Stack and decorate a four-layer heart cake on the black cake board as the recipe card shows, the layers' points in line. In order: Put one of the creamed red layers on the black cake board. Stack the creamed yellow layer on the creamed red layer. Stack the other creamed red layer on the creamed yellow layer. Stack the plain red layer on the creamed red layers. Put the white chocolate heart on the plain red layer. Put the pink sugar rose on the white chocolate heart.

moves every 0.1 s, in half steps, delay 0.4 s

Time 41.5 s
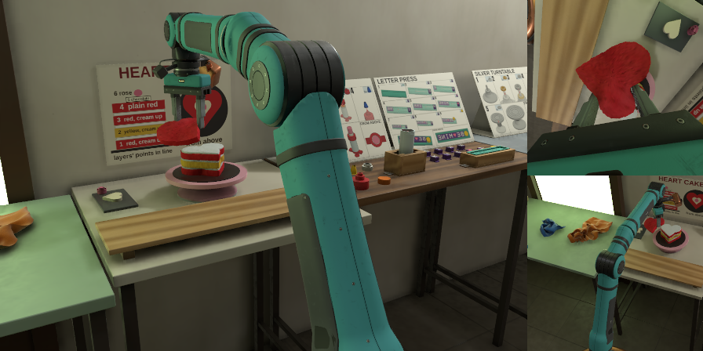C517 R454559553499600500409500542057

R510496526
hold
hold
hold
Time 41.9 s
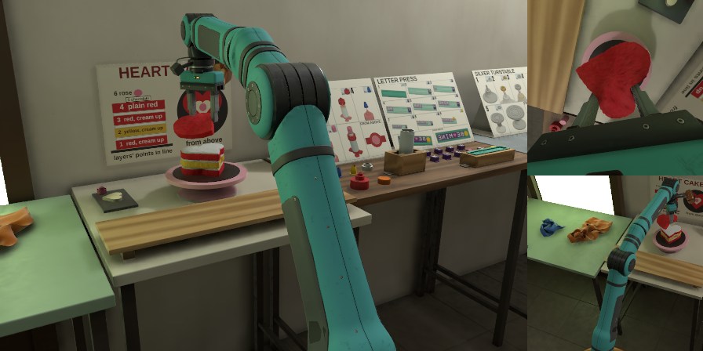C517 R460559569500600500410500543057

hold
hold
hold
hold
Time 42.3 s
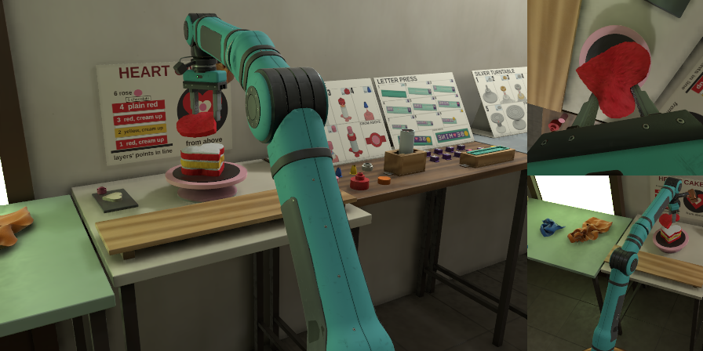C517 R461559571500600500410500544057

hold
R497496497
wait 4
R500508497
R502520496
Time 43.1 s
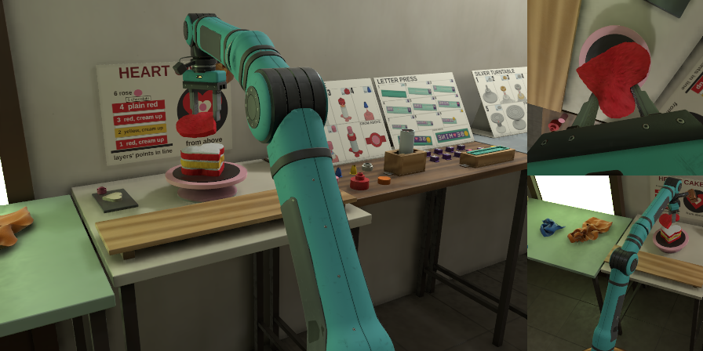C517 R460559571500600500410500544057

R502538496
R502550499
R505558509
R510560518
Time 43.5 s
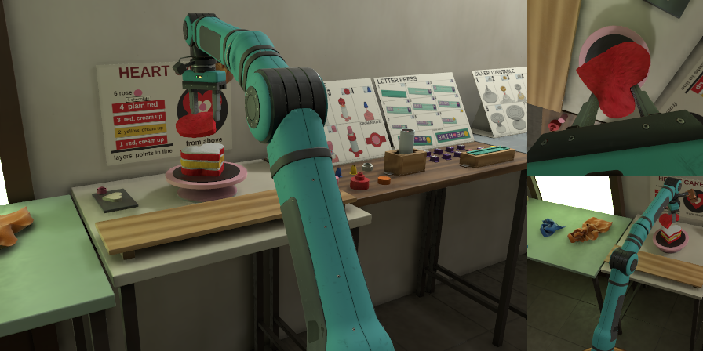C517 R460560571500600500410500544057

R513556521
R509548516
R504534507
R501524502
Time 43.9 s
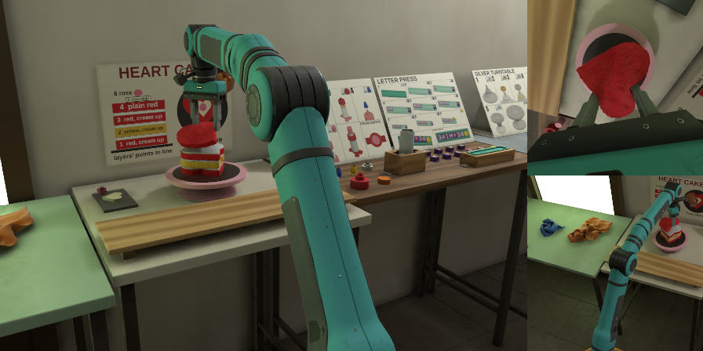C517 R460567571500600500410500544057

R500512500
hold
hold
hold
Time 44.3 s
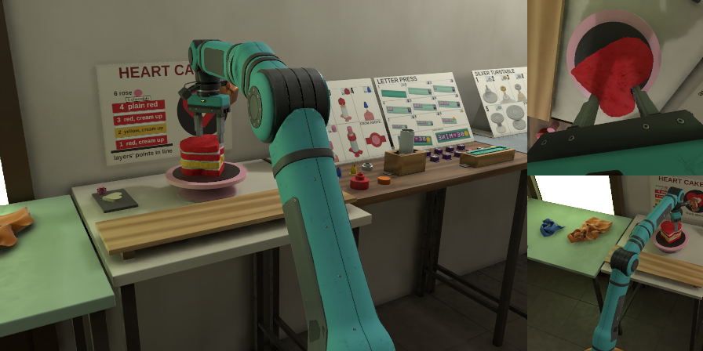C517 R462576574500600499410500544057

R500498497500500500535
hold
hold
hold
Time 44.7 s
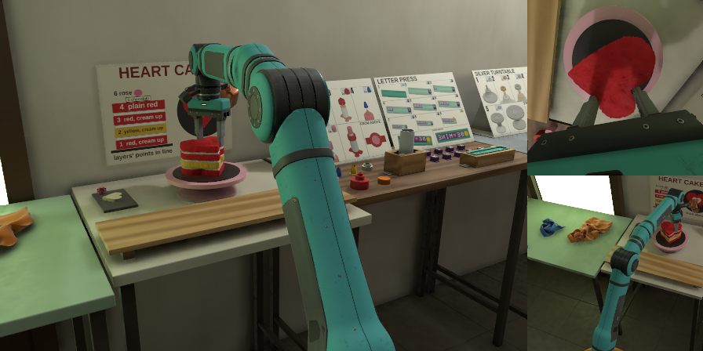C517 R462578575500600500410500544057

R500494497
R500484497
R500470497
R497442497
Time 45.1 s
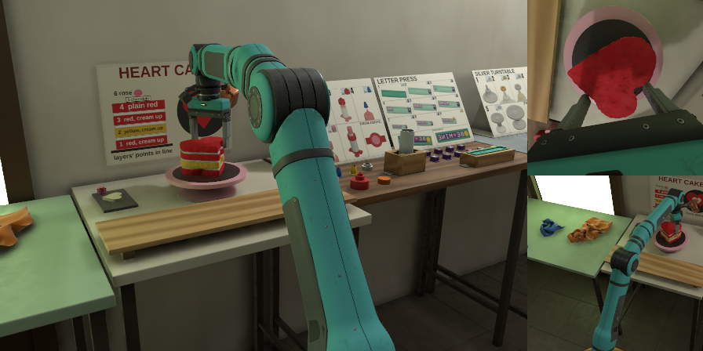C517 R462578575500600499410500544092

R493418495
R477410489
R456418480502502499500
R424444468
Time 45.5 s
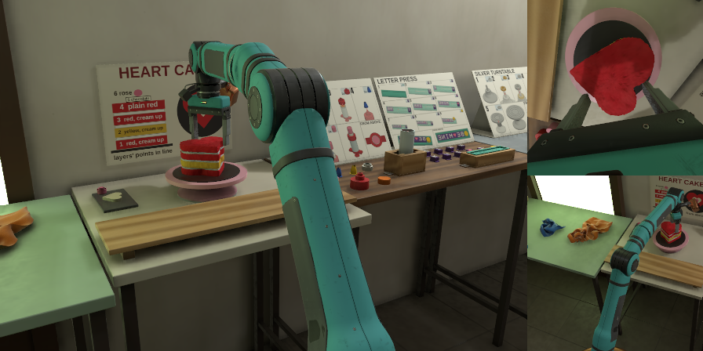C517 R462574574500600499410500544092

R399472458500504500500
R384502450500506500500
R377526448
R380548448500506500500
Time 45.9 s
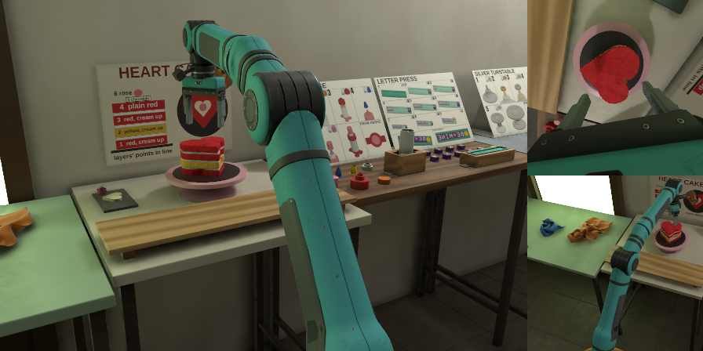C517 R456561572500600500410500544092

R383564451500506500500
R388574455
R391580455500506503500
R392580453
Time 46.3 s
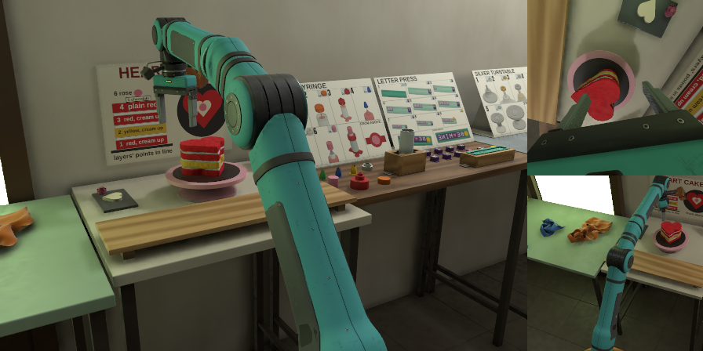C517 R436564564501600500412500547092

R394582455500506503500
R399584458
R408588461500504500500
R430586469
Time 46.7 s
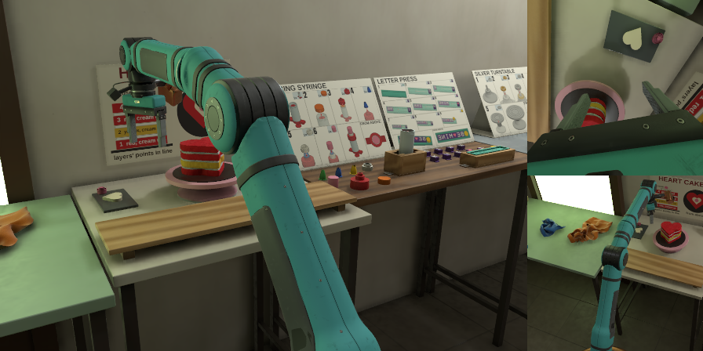C517 R417577557500600500413500550092

R452576478500502500500
R477556489
R490536495
R500518497
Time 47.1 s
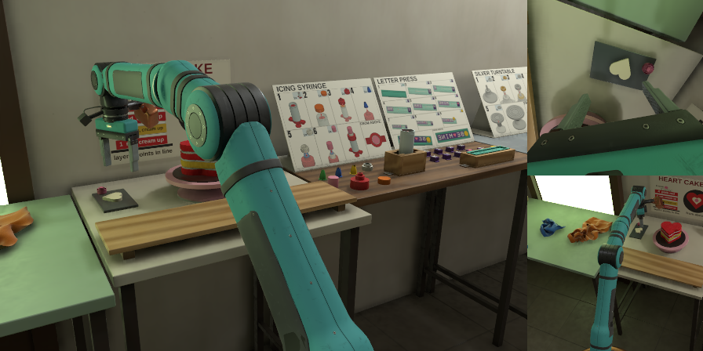C517 R403590552500600500414500552092

hold
hold
hold
hold
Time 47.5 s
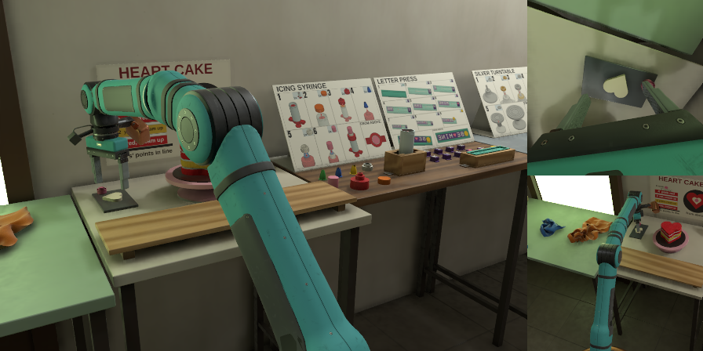C517 R398600550501600500415501552092

hold
hold
hold
R503496500
R506496500
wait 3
R503498500
hold
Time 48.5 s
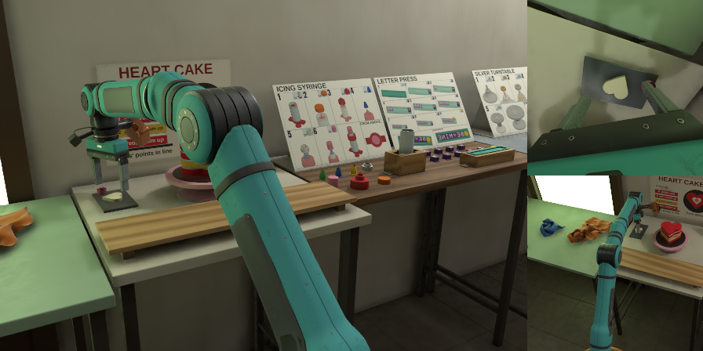C517 R398601550500600500415500552092

hold
R502496499500500500469
R502496499
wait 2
R503502500
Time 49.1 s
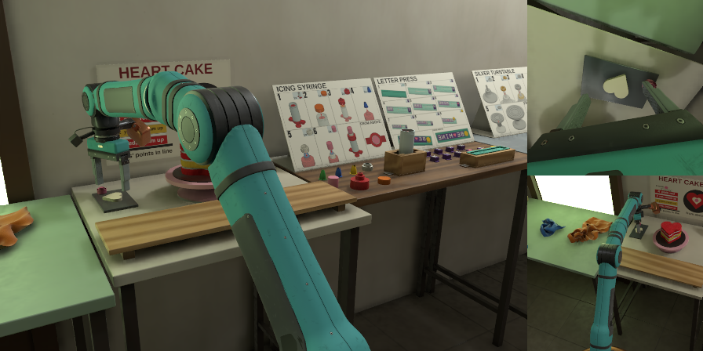C517 R398601550500600500415500552089

R503514500501502502500
R503526500
R503536500
R502536499
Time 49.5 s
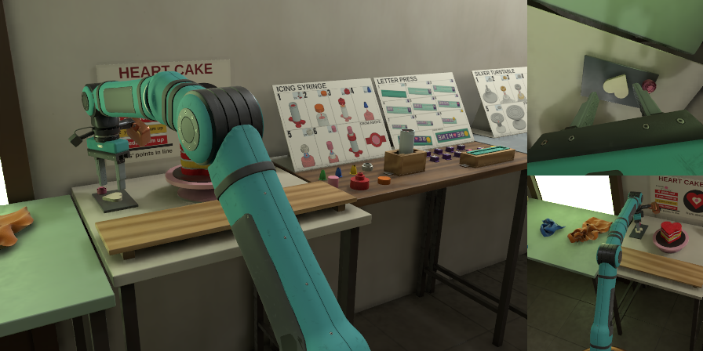C517 R398601550500600500415500552061

R502530499
R502520499
hold
hold
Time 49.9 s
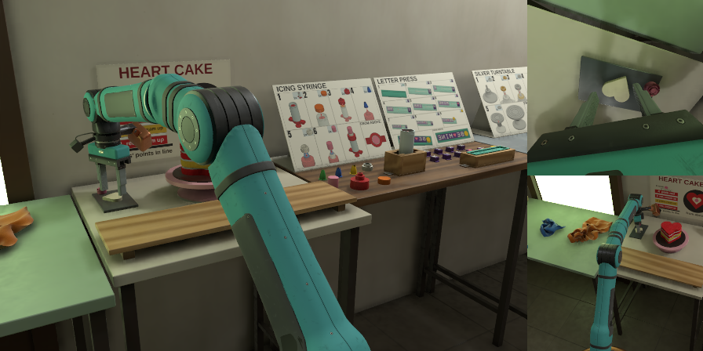C517 R398606550500600500415500553061

hold
hold
R502496499500500500497
hold
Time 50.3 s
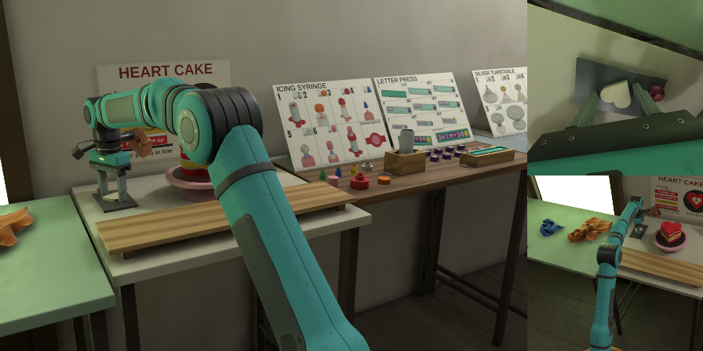C517 R398609550500600500415500553061

hold
R503498500500500500497
hold
R503496500500500500497
R502496499
R502496499500500500497
